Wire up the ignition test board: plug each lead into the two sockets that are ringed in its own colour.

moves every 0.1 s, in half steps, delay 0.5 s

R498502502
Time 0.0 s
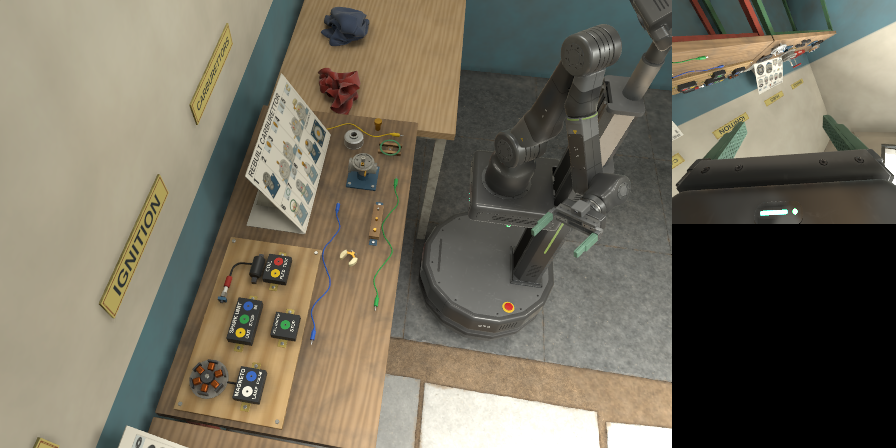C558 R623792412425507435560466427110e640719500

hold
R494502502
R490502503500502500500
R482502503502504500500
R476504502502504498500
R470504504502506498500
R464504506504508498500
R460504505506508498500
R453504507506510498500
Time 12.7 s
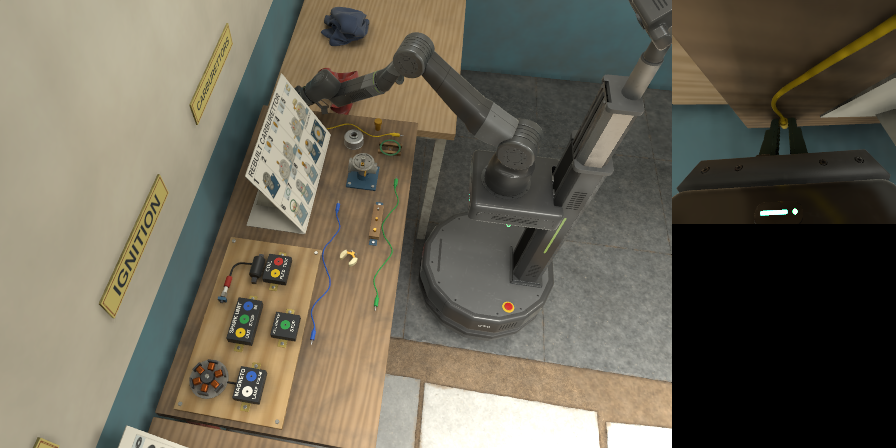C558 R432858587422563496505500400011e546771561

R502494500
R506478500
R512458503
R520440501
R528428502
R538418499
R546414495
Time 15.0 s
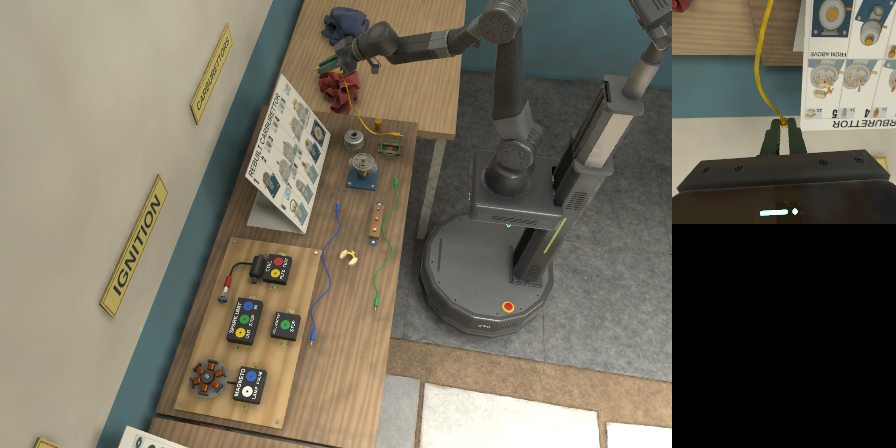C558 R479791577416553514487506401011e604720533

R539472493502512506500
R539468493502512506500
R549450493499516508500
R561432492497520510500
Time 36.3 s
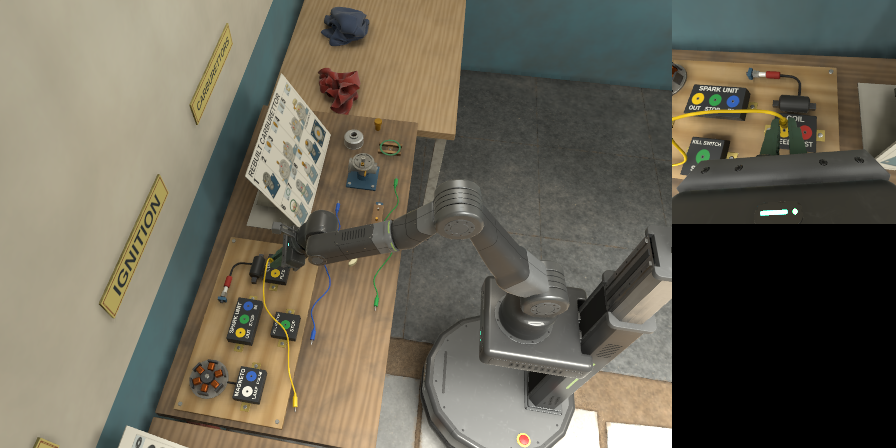C558 R442835424437578500500500600011e554741397

R502518496
R502512498
R502508496
hold
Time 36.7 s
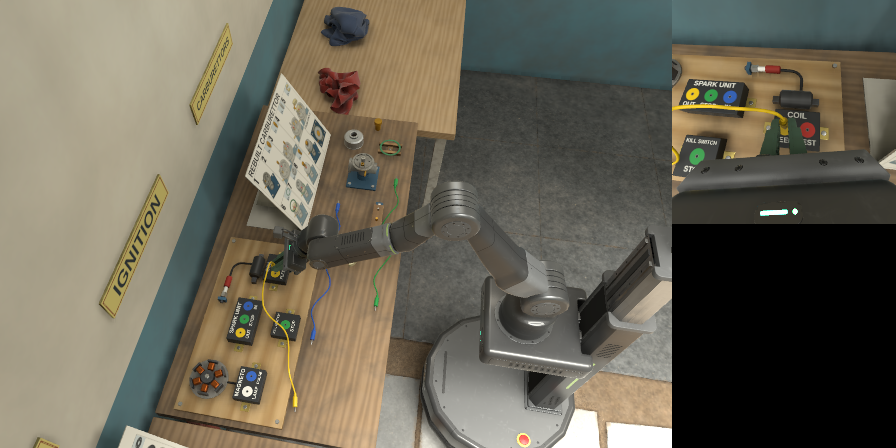C558 R443841423437578500500500600011e551743397

hold
R502512496
R502516496
R502522496
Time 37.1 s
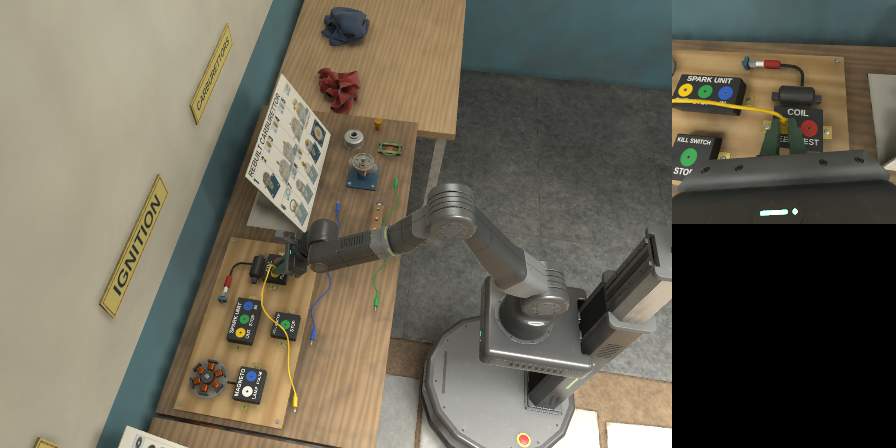C558 R443844423436577500500500600011e550744397

R502526496
R502530496
R502526496
R502526496
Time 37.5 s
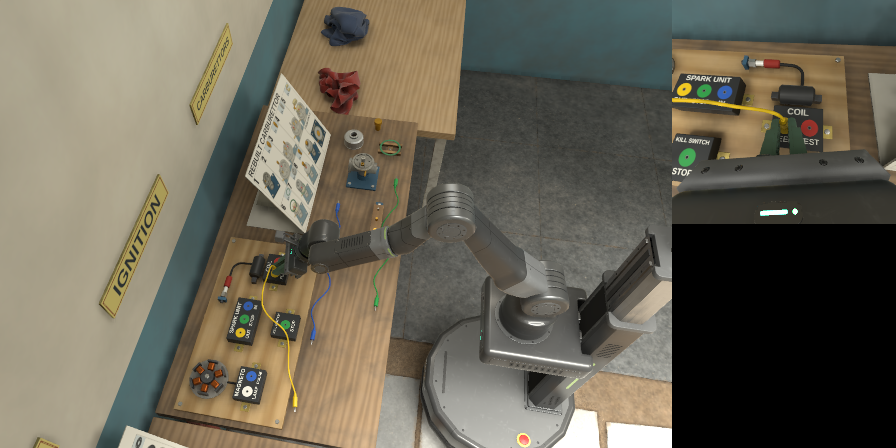C558 R443845423436577500500500600011e550744397

hold
hold
R502512496
R502500496
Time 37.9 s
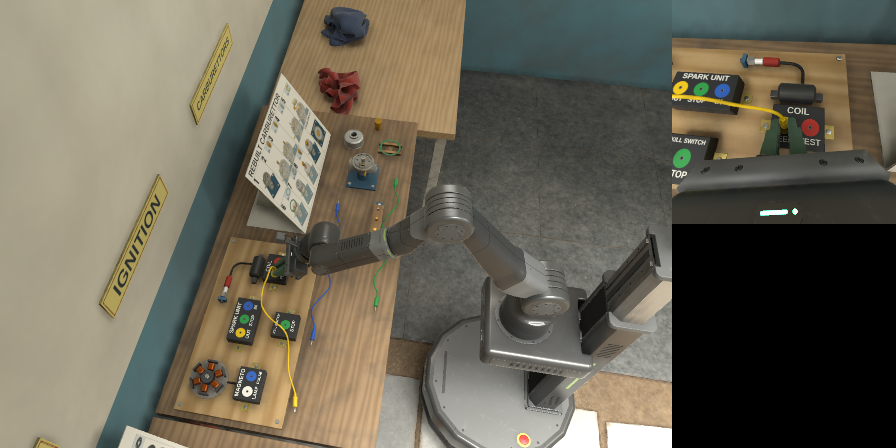C558 R443847423435576501500500600011e549745397

R502498496
hold
hold
hold
R502498496500500500517
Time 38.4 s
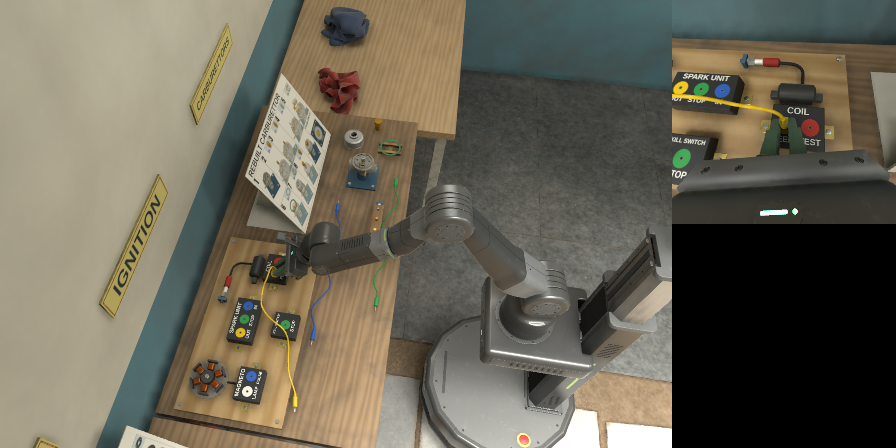C558 R443847423436577500500500600011e549745397

hold
hold
hold
hold
hold
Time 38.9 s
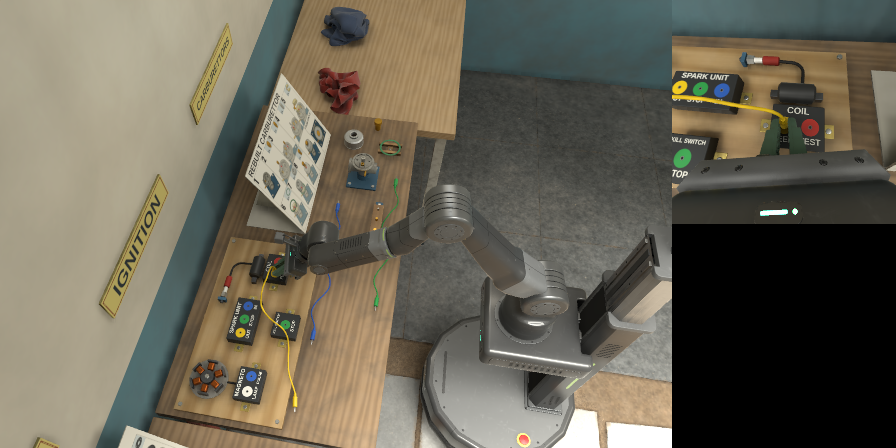C558 R443847423437578500500500600011e549745397

hold
hold
R506494496
R512486495
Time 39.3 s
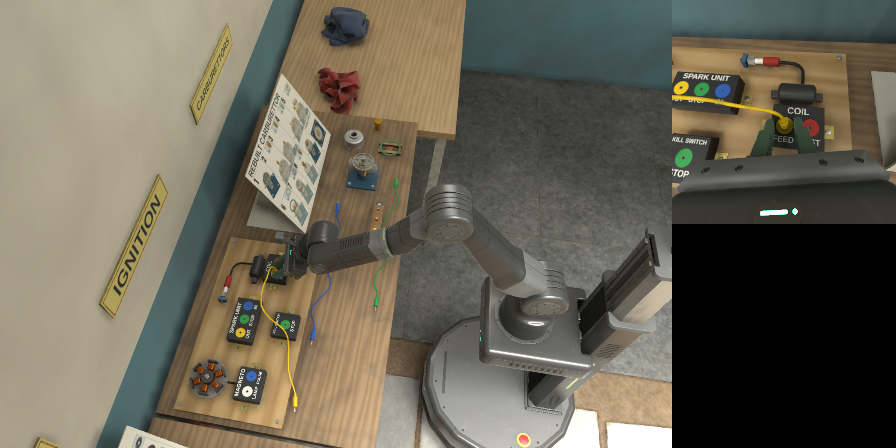C558 R443846423437577500500500600028e550744397

R521472491496504502500
R525464486490506501500
R528458478482510503500
R524458470474512504500
R521466461470514506500
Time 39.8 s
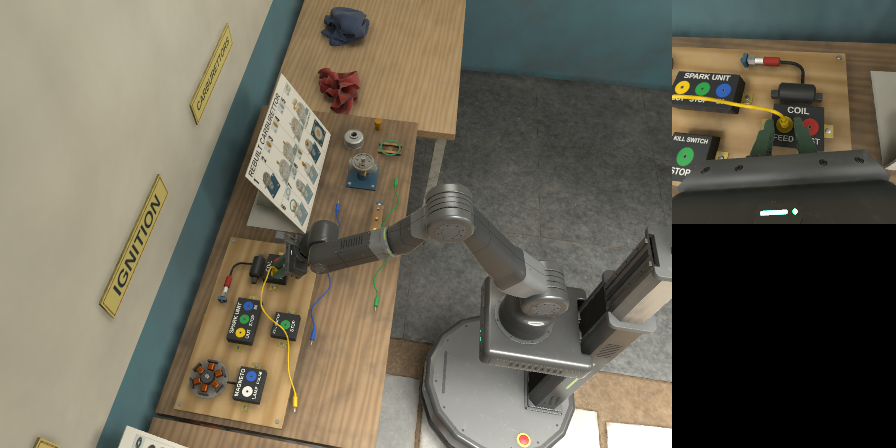C558 R444845423437577500500500600028e551743397

R517474455466514504500
R515482451464514502500
R513486449464514502500
R512490447464514500500
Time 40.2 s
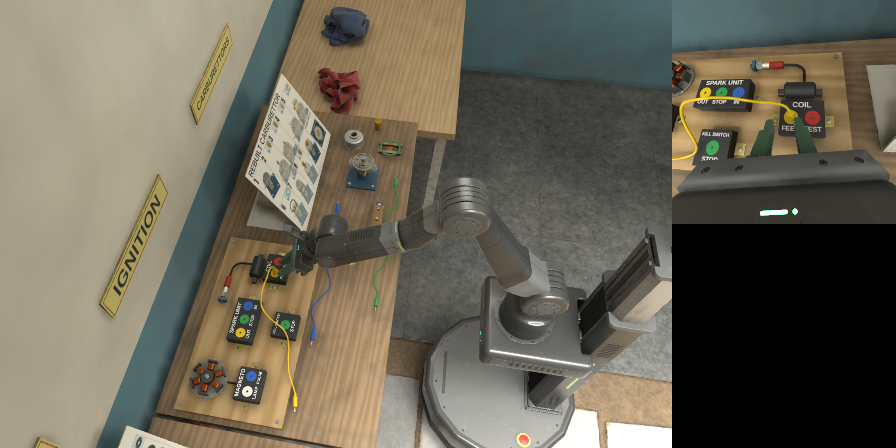C558 R449836419434575494507513599028e559737396

R512492447464514496500
R512496447462512493500
R511498449462510491500
R509500449465510490500
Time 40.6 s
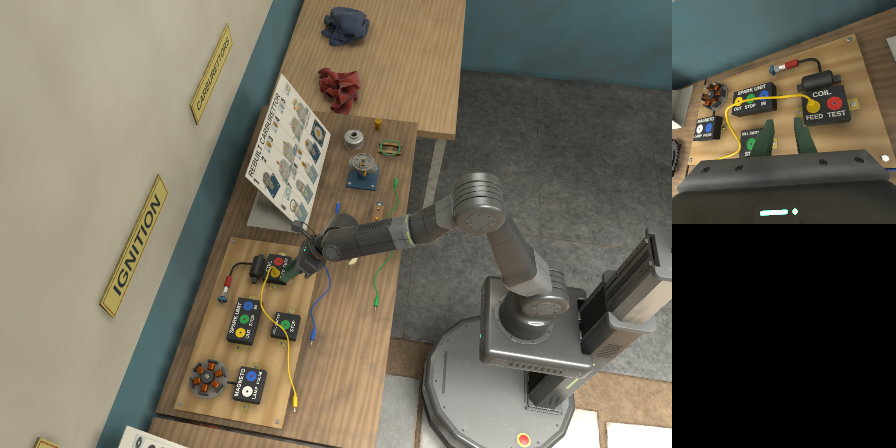C558 R452831409431570482516539591028e564733396

R509502449465510490500
R510504447465510488500
R509504449465510486500
R509504449465508484500
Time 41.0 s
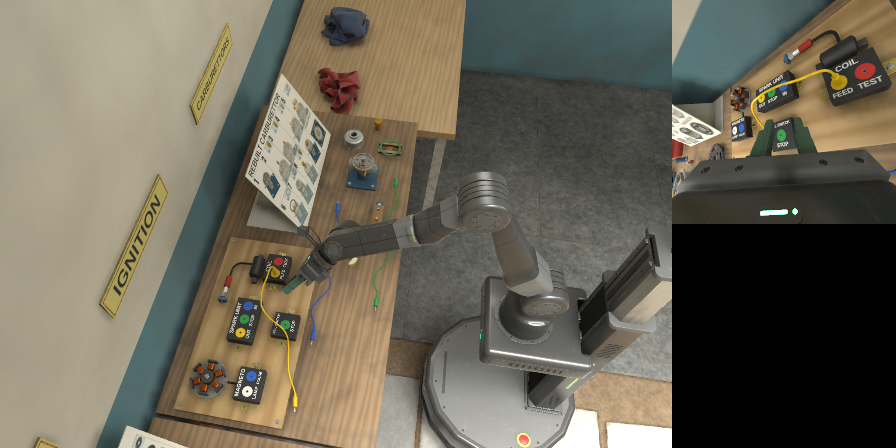C558 R455830397432566468528563572028e565732395

R509506451465508482500
R507506450467508480500
R507506450469508478500
R507508450470508476500
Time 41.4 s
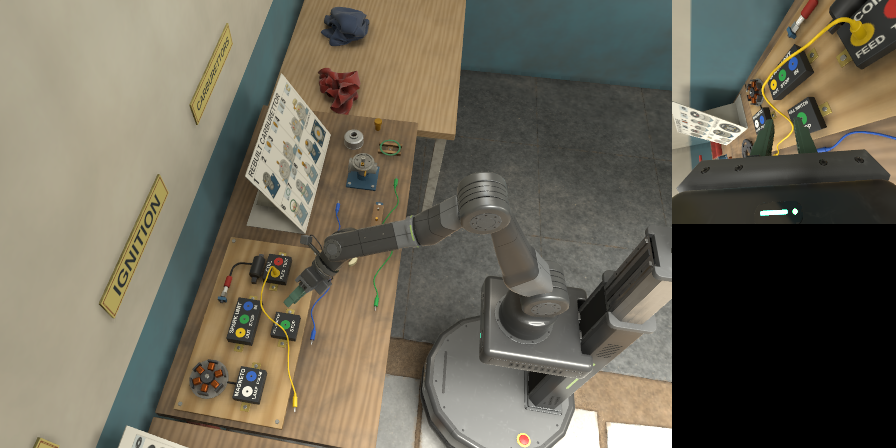C558 R456830388435563458538575554028e565733395

R507510450470508476500
R507512450472506474500
R507512452474506474500
R505512452474506472500
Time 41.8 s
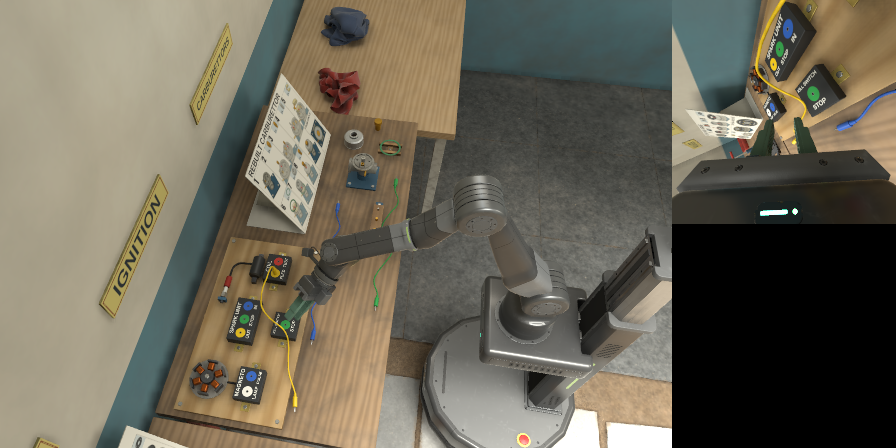C558 R458831377441560446552579531028e563734394

R505514452474506470500
R505514454476506470500
R505516454478506468500
R505518454480506467500
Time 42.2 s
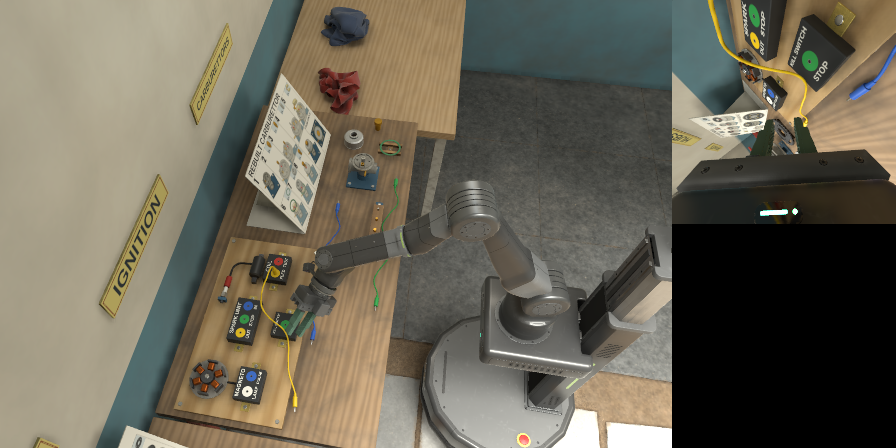C558 R459833367449558437568572512028e559737392

R505520454482506467500
R505522456484506467500
R503522458484506465500
R501526460486506463500
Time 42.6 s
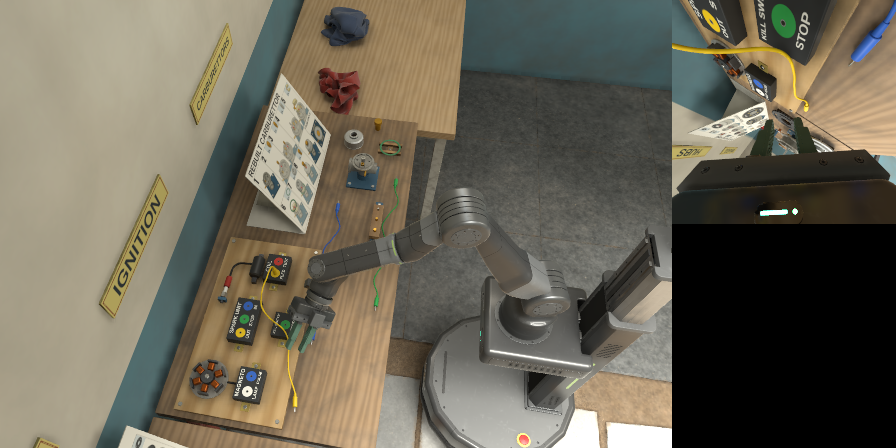C558 R460836358459556428583555496028e554740390

R501528462488504465500
R500528466490504469500
R500526474492504471500
R499518482495504480500
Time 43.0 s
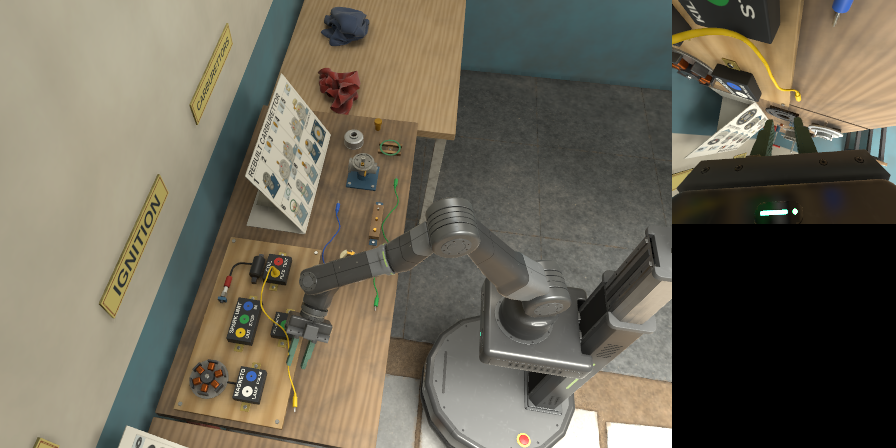C558 R461840349470556423594531486028e549745387

R501512488497502488500
R503508492
R500504496500500498500
hold
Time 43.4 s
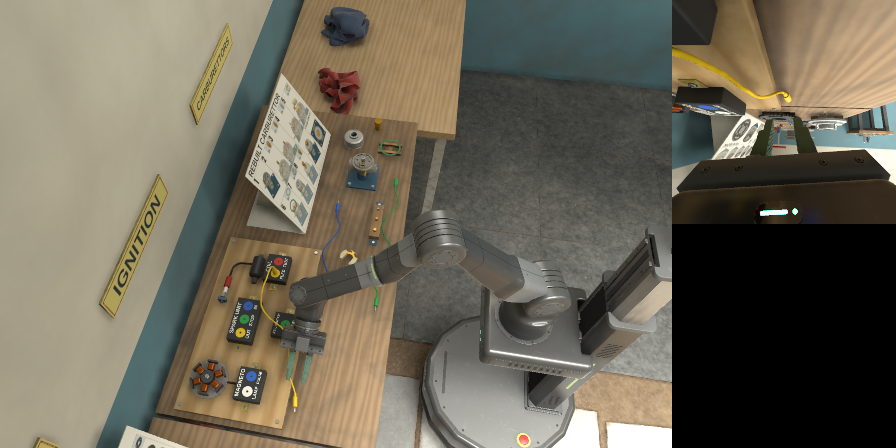C558 R461846341483556419598504481028e542752384

hold
R501506486
R502512472502500500500
R501520456504498500500
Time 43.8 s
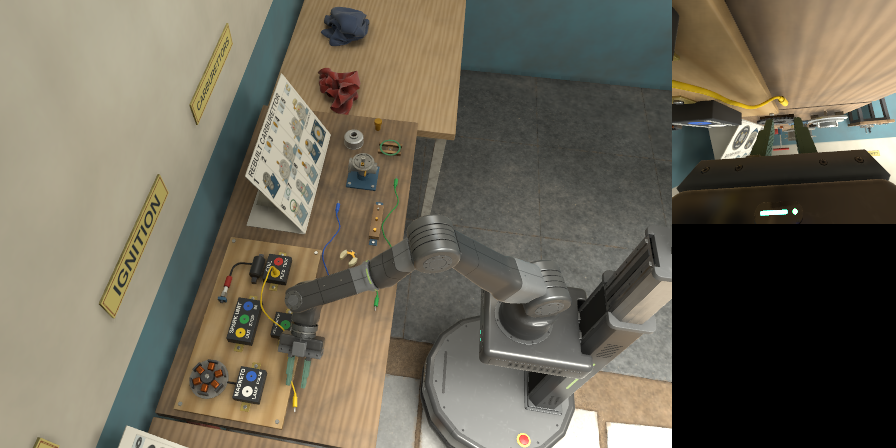C558 R461847340484556419598500481028e541753383

R501524450506498500500
R501528460504498500500
R502528476
R501526490502500500500
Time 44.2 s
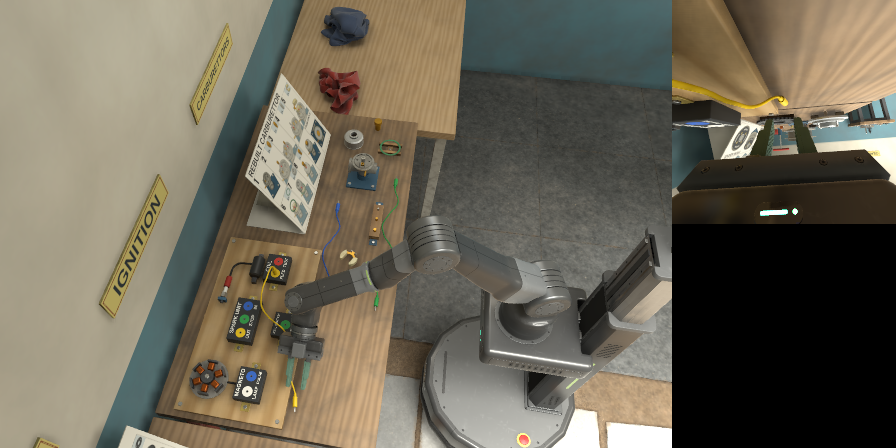C558 R461848338484556419598500481028e541754382

R500522496
R500520498
R502516498
R506508496
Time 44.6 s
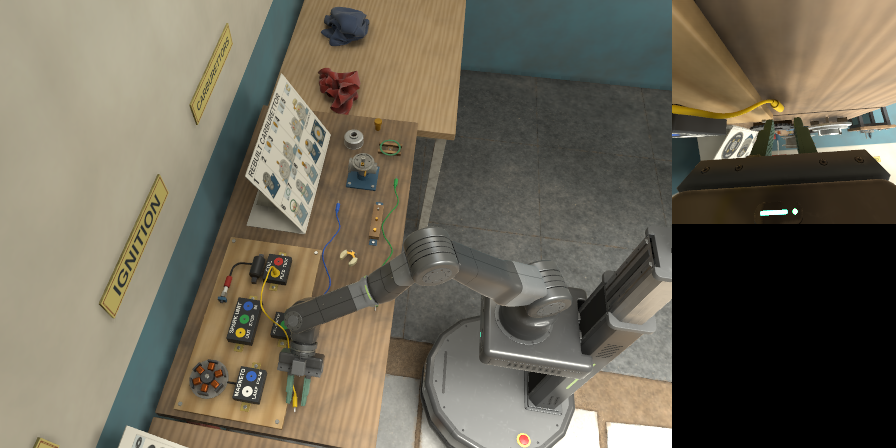C558 R461854330485558420598500482028e539757377

R512502497
R508502505
R501502514
R497506514
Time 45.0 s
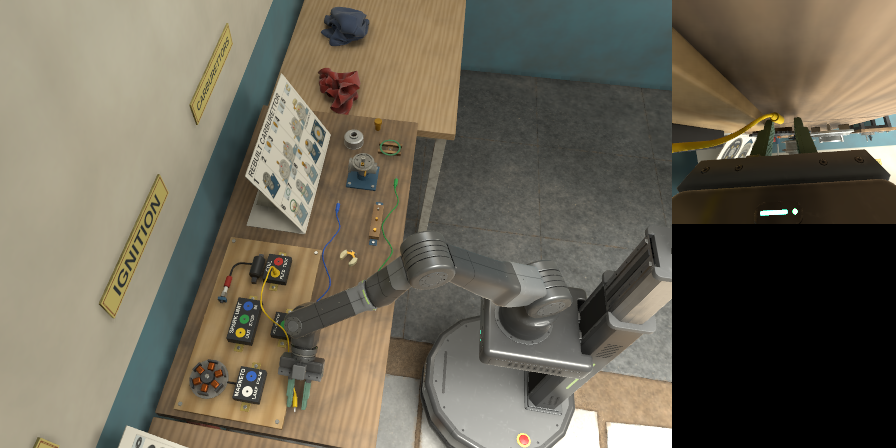C558 R461857329485559421598500482028e537759376

R500508506
R500508500
hold
hold
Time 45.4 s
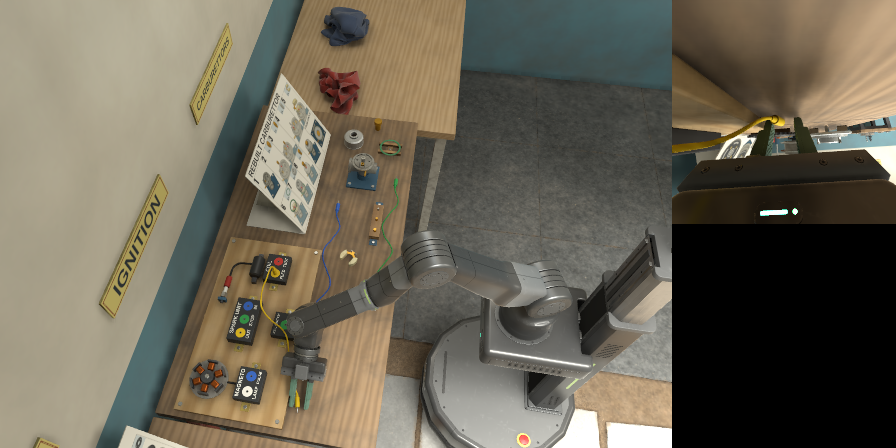C558 R462858331485559421598500482028e538758377

R500508498502500500472
hold
hold
hold
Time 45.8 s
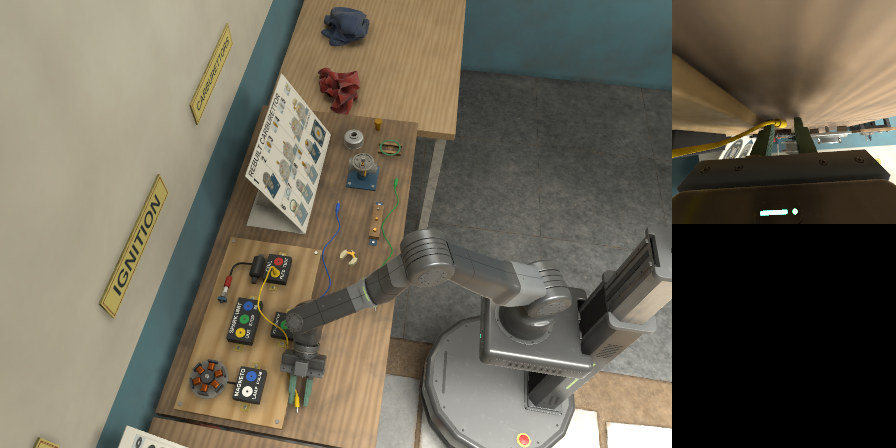C558 R462858332485558420598500482028e537759378

hold
hold
hold
hold
R498498502502500502500
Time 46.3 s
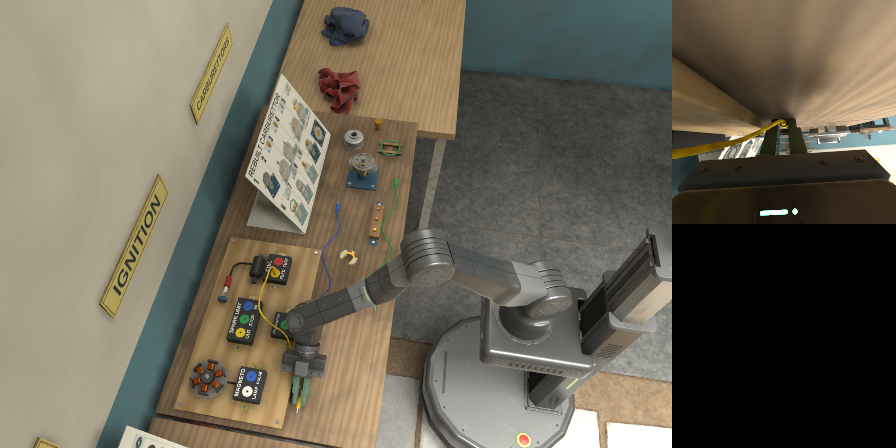C558 R462858332486558420598500482011e537759378

R498488504502498506500
R498472506503498514500
R497464510505496520500
R495462512506496526500
R491464513506494532500
R489466515508494535500
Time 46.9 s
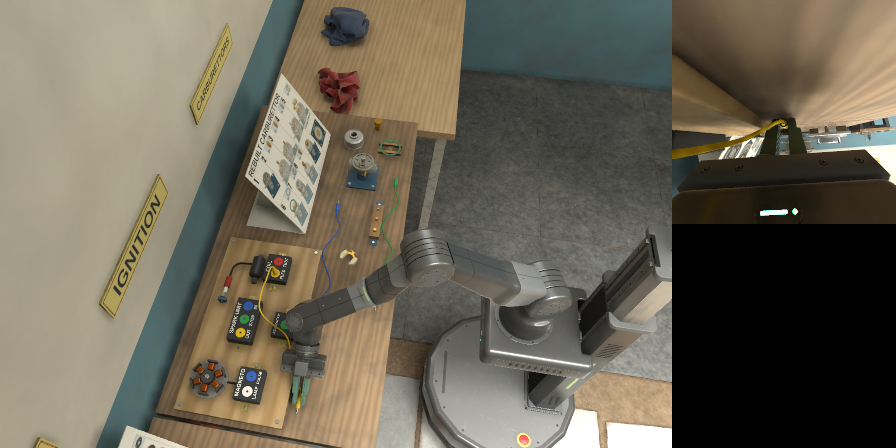C558 R462857333485559420598502483011e538758378

R487470517512494535500
R485472517514494535500
R485474517516494535500
R485476519516494533500
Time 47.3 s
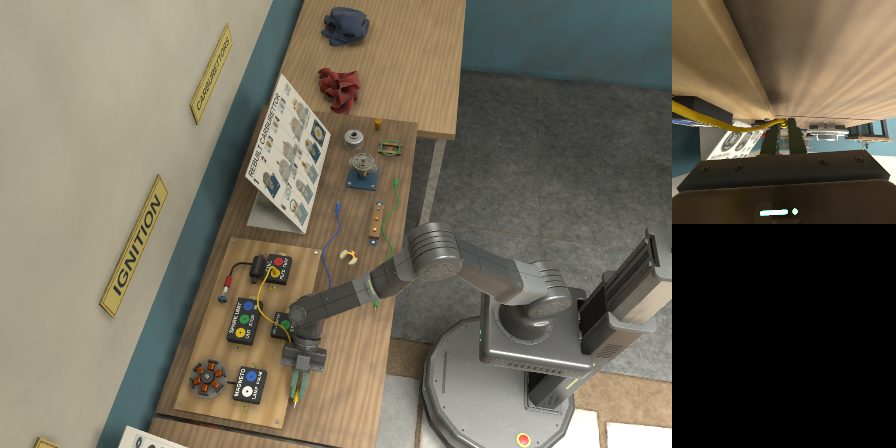C558 R461850335477558422597518485011e543752380

R483476519518494533500
R481478519520494531500
R481480519522496532500
R481480521522496530500
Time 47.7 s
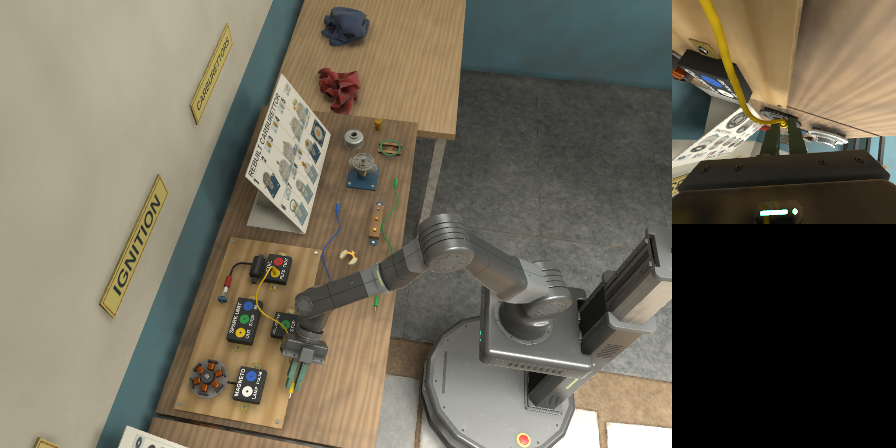C558 R458843339466557425589544493011e548747381

R481482521524494528500
R478484523526494528500
R478484523528494526500
R478484523528494524500
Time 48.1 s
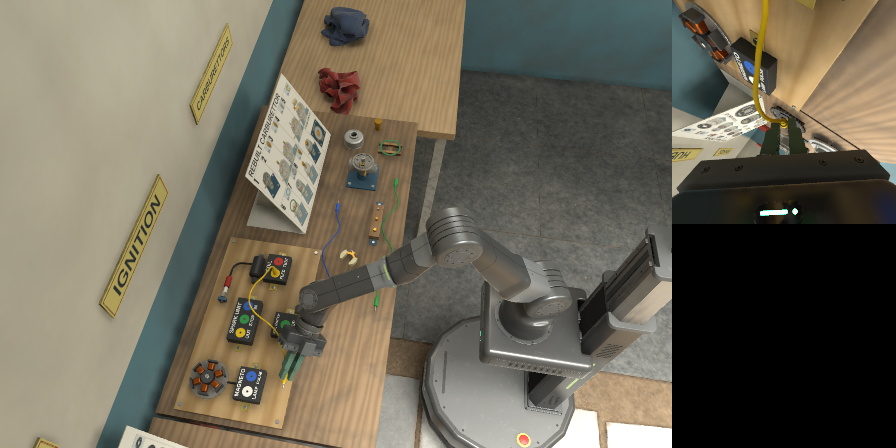C558 R454838344455557431576565504011e552743382

R476486522528494524500
R474488524531494522500
R474488524533492520500
R476490524533492518500
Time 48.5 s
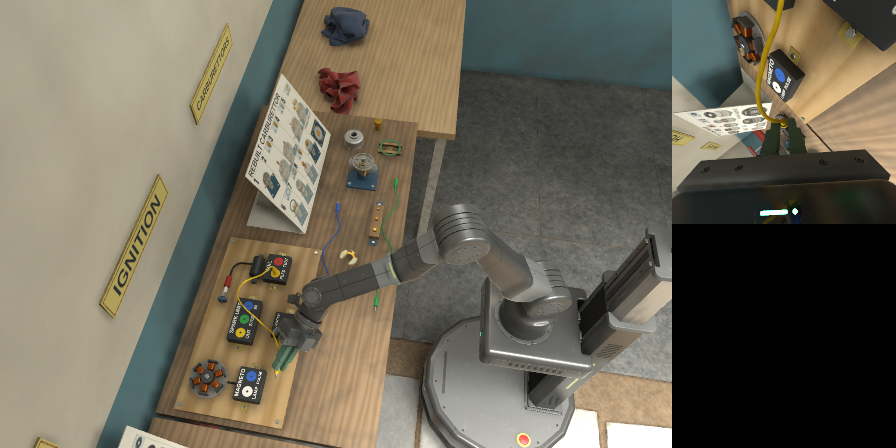C558 R449833349445558440560577520011e554741382

R476492524533492516500
R474492524535492514500
R472492524535492512500
R472496526535492510500
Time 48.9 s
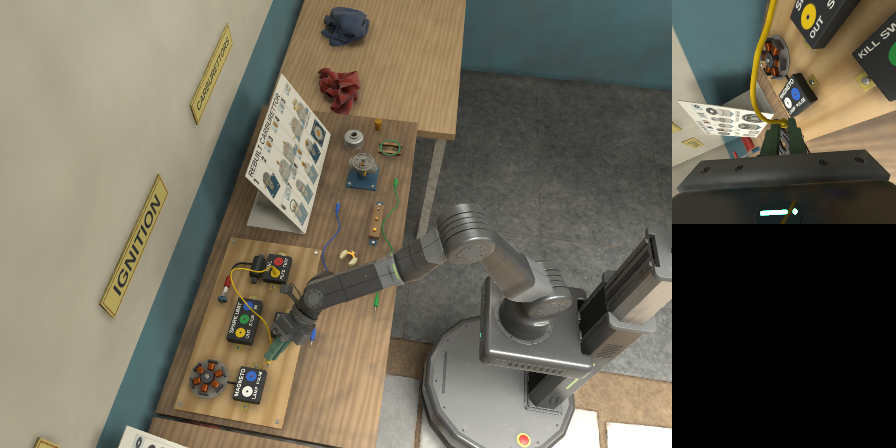C558 R444830355438561450545580541011e555740381

R472498526536492508500
R474500526536490506500
R474500526536490506500
R472504526536488504500
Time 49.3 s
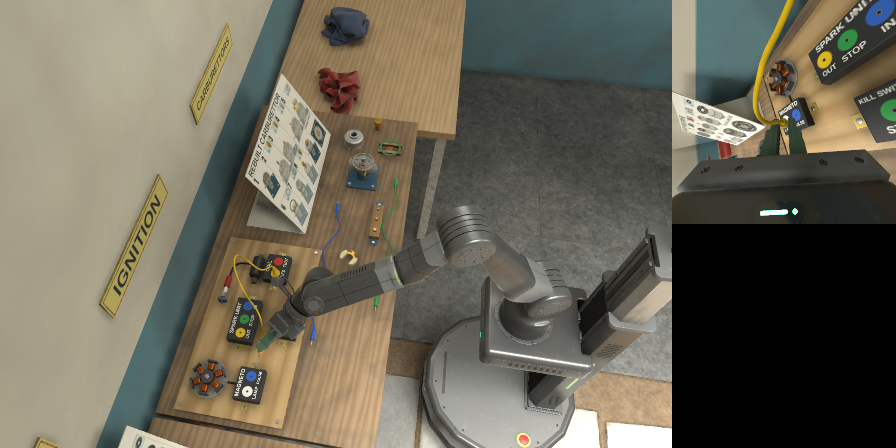C558 R438828360434564461532571563011e555741379

R472508524536488500500
R474512524536488498500
R476518524536486496500
R481524521534484494500
